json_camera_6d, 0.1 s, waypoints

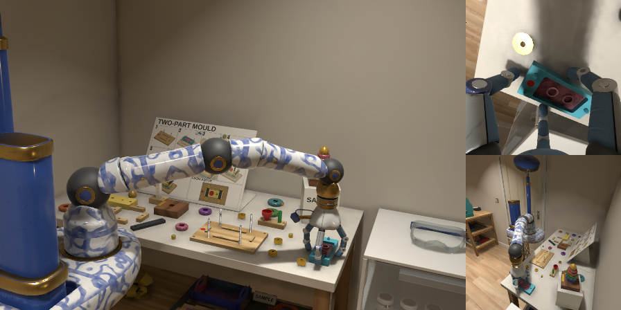R 259 286 1461, -4 96 28, 37 -25 89, 85, tips 0 -51 146, 44 25 147, -44 25 147. Base. Camera 708, 4 -96 -29
{"arm": {"position": [0.259, 0.286, 1.461], "rotation": [-0.927, -0.145, 0.346, 0.372, -0.249, 0.894], "gripper": 0.085, "thumb": [0.000, -0.051, 0.146], "index": [0.044, 0.025, 0.147], "middle": [-0.044, 0.025, 0.147]}, "base": [0.000, 0.000, 0.000]}

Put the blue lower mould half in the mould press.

{"arm": {"position": [0.259, 0.286, 1.461], "rotation": [-0.927, -0.143, 0.347, 0.373, -0.248, 0.894], "gripper": 0.082, "thumb": [0.000, -0.048, 0.146], "index": [0.042, 0.024, 0.147], "middle": [-0.042, 0.024, 0.147]}, "base": [0.000, 0.000, 0.000]}
